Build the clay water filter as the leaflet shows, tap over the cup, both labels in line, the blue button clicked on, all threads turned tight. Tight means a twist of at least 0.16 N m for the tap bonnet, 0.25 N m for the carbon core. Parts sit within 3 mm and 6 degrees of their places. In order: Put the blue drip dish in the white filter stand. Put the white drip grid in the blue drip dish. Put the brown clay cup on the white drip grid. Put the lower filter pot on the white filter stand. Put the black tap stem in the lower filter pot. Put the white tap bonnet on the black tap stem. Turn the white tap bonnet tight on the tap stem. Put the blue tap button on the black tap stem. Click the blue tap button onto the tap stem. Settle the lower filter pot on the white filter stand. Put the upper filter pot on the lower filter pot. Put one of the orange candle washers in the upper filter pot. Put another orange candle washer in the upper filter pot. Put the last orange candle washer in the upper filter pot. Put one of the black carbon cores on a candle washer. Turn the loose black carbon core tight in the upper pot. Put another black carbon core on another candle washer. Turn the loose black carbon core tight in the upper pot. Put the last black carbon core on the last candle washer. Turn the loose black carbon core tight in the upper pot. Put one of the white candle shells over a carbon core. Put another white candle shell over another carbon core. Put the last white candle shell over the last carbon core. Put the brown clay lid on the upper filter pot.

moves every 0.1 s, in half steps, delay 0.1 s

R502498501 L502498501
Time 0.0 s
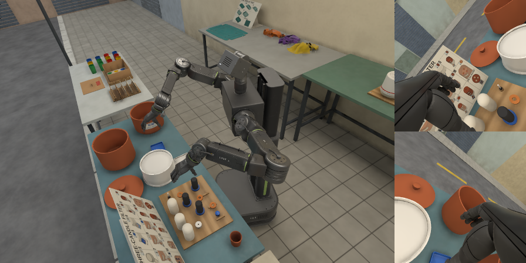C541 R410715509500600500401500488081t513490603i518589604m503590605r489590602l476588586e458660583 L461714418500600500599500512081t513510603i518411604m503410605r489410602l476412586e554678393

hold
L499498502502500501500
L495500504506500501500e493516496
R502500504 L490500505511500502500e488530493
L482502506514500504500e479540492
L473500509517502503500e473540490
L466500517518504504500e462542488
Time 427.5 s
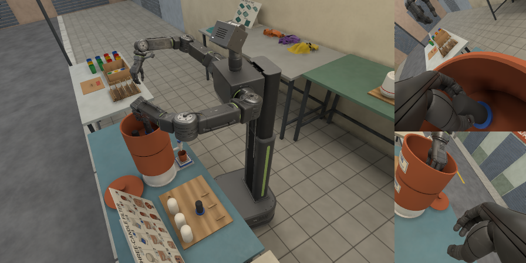C541 R394668567500600500451500413022t513522605i520557605m505556605r492534556l482533550e468639622 L409693494500600498533498406029t514481604i520440605m505439605r492467551l482467546e473645424

L504496498504556500500t500501500i500499500m500499500r500500501l500500501
L504496498503484499500t500501500i500499500m500499500
L504496498500422500500t499502500i500498500m500498500e525462452
L506498499500382500500t499502500i500498500m500498500
L507498500500366500500t499505500i500495500m500495500r500500501
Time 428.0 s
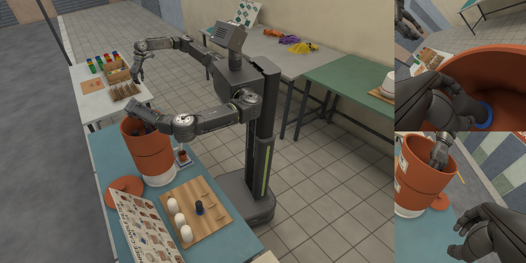C541 R394668566500600500451500413022t513522605i520557605m505556605r492534556l482533550e468639621 L409692494500600499525499403034t514483604i520437605m505437605r492467552l482467547e471649428

L506498501503364499500i499496500r500500502l500500501
L505498503503368502500e516384536
L503498502503368502500t499502500i500499500r500500502l500500501
L502498501502364501500t499499500i500501500m500501500r500500502l500500503e489440574
L501496498501358503500t499497500
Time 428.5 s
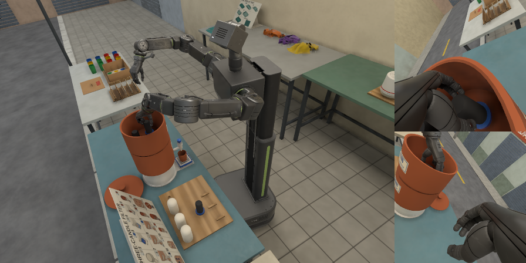C541 R394668567500600500451500413022t513522605i520557605m505556605r492534556l482533550e468639621 L409693494501600500594499465043t513488604i520433605m505433605r492467554l482467548e476628428

L499496497501356503500t500489499i500504500m500505499r500499500l500500501
L501496498500382504500t500495500i500505500m500505500r500499501l500500501
L503498499499424502500t500496500i500505500m500505500
Lt501502500i500505500m500504500
Lt501500500i500501500m500501500
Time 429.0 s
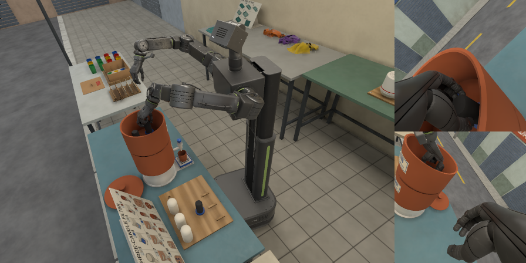C541 R394668567500600500451500413022t513522605i520557605m505556605r492534556l482533550e468639621 L409692494499600500589500545033t511484604i520438605m505438605r492466556l482467550e472623444

Lt502491499i500503499m500504499r500500499l501500499
Lt502483497i499507499m500507498r500500497l501500498
Lt502478495i499509498m500509497
L503498499t502480495i499509498l501500498
Lt501479494i499511497m500511496r500500498l501500498
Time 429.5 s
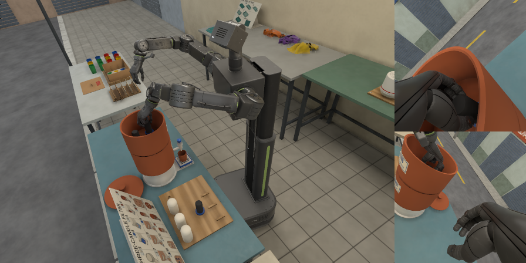C541 R394668566500600500451500413022t513522605i520557605m505556605r492534556l482533550e468639621 L409692494500600500588500547029t513482604i520440605m505440605r492466553l483467548e471624445

Lr500500498
Lr500500498l500500498
L502498501r499500498l500500498
hold
Lt502479494r500500498l500500498
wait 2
L503498499500546500500m499511497r500499498l500499499e510498466
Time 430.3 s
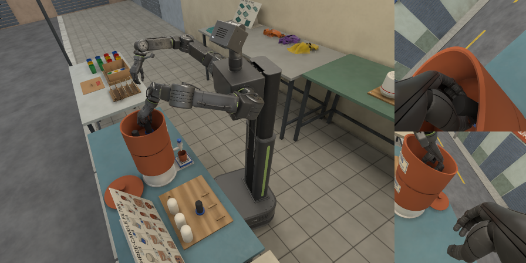C541 R394668566500600500451500413022t513522605i520557605m505556605r492534556l482533550e468639621 L409692494500600500588500547029t512482604i520440605m505440605r492466549l482467545e471624446

L503498499500592500500
L503498499500628500500
L504498498502640501500e522534401
L504498498502642501500
L504498498502640501500i499510498r499499499l500499499
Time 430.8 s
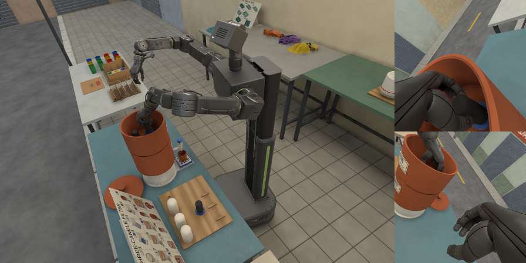C541 R394668566500600500451500413022t513522605i520557605m505556605r492534556l482533550e468639621 L409693494501600499599499489029t512482604i520441605m504440605r492465548l482466544e474626432

L503498499502636501500
L502498497503636502500
L502498497503638502500
L504498498503640502500t501482495i499509498m501508497
L504498498503610502500t499492499i499504499m500504499e466552566
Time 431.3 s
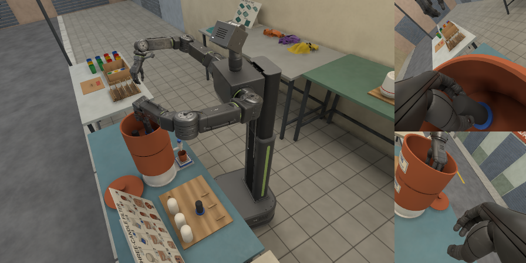C541 R394668566500600500451500413022t513522605i520557605m505556605r492534556l482533550e468639622 L409693494501600499545499411029t513482604i520440605m504441605r491464547l482465543e473645424

Lt499501500i499500500m499500500
L506498499500492500500t499501500i500499500m499499500
L504498498497428501500t499501500i500498500m500498500e523466455
L504498498497384501500t499502500i500498500m500497500
L506498499500368500500t499504500i500496500m500495500
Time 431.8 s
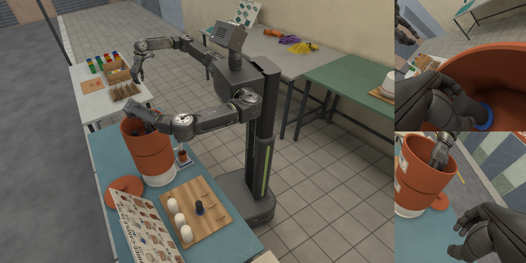C541 R394668566500600500451500413022t513522605i520557605m505556605r492534556l482533550e468639621 L409693494500600499515499401033t513484605i520438605m504439605r491464547l482465543e471649428

L506496501502364501500t500505500i500494500m501495500r500502502l500501501
L505496503503366502500i500496500r500501505l500502504e518380532
L505498503503364502500t500502500l500501503
L503498499503360502500t500498500i500501500m500501500r500500507l501501505
L501498498501356503500t500496500l501500504e484450601
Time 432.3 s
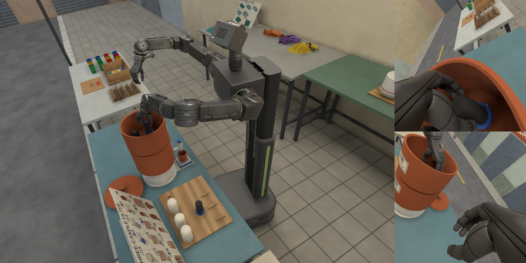C541 R394668566500600500451500413022t513522605i520557605m505556605r492534556l482533550e468639621 L409693495501600499590499456043t513489605i520432605m505433605r491466551l481467546e476628428

L499496497501356503500t500489499i500505500m500505499r500500502l501500503
L499496497499382502500t500495500i500505500m500505500r500500501l500500502
L503496499499426502500t500496500i500505500m500505500
L503498499499494502500t501501500i500506500m500504500e497498512
L503500499498562499500t501495499i500502499m500501499e510500457
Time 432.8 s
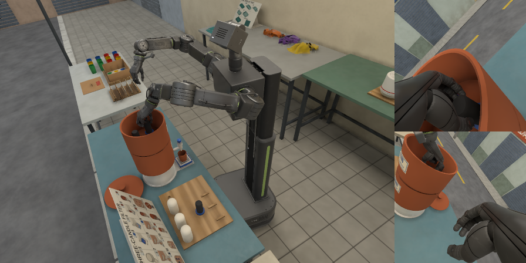C541 R394668567500600500451500413022t513522605i520557605m505556605r492534556l482533550e468639621 L409692494500600501591500542033t512484605i520438606m505438605r491466555l482467550e472621445

L504500498498610499500t501487497i499505499m500505498r500500498l501500498
L507498497500634500500t501479495i499507498m500508497
L506498494502638501500t500479494i499508498m500509497r500500497e515548404
L503498495502636501500t499480495i499510498m500510497l501500498
L502498497502634501500m500511497r500500498
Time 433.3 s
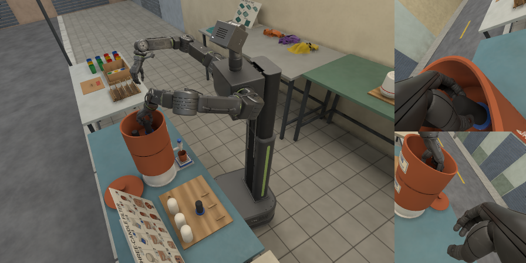C541 R394668566500600500451500413022t513522605i520557605m505556605r492534556l482533550e468639621 L409693495501600499597499476029t514481604i520440605m505439605r491466553l482467548e475625431

L500498496502634501500t498481495r500500498l500500498
L500498496502636501500r500500498l500500498
L500498496504640500500
L500498496506628499500t498488497i499506498m500506498e461576566
L502498497506590499500t499498500i500501500m500501500r500500501l500500501
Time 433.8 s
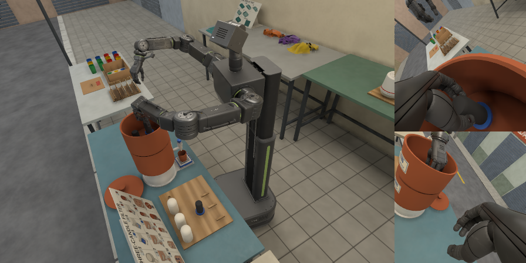C541 R395667566500600500451500413022t513522605i520557605m505556605r492534556l482533550e468639621 L409692494500600497536498407029t514481604i520440605m505439605r492466551l482467545e472645425

L501498498504530500500t499501500i500499500m500499500
L501498498502458501500t499502500i500499500m500499500
L504498498500404500500t499502500i500499500m500498500e529452445
L506496499502374501500t499502500i499498500m500497500
L507496500503366499500t499505500i499495500m500495500r500500501l500500501
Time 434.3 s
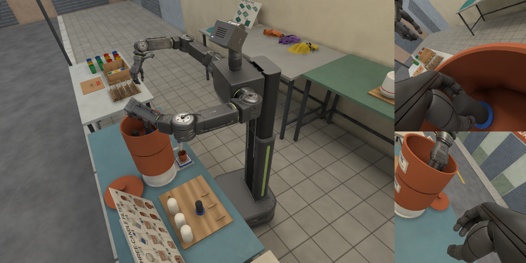C541 R394668566500600500451500413022t513522605i520557605m505556605r492534556l482533550e468639621 L409693494500600499523499403034t514484605i520438605m505438605r492466552l482467546e471648427

L508496503504366500500i499495500r500500502e522376521
L506498501504368500500t499503500i500496500r500500503l500500502e512386552
L503498502502366501500i500499500r500500502e499422566
L500498500502360501500t499498500i501503500m500502500r500500502l501500503
L498496499501356503500t500493500i500503500l501500502
